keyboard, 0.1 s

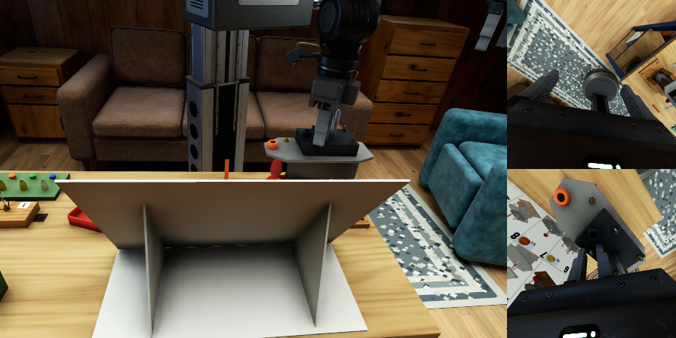R 153 274 565, 0 100 0, 43 0 90, 18. L 565 116 796, 0 100 0, -80 0 -61, 110. Base. Camera 484, 4 54 84, 100 -8 0

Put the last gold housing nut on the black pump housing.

R> a1 r13 w1 q4
